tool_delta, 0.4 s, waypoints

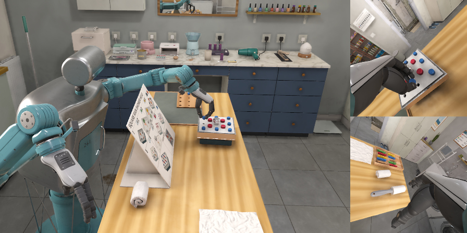R -229 516 573, 0 100 0, 71 0 -71, 96, tips 15 -12 123, 21 106 124, 4 106 125. L 144 640 1317, -1 100 0, -99 -1 10, 11, tips 16 -34 124, 24 -60 125, 6 -60 125. Base. Camera 1588, 0 44 90, 100 -1 0

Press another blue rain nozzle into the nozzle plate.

R500500500 L500500509501500498489t501491497i499504499m500505498 B500500500
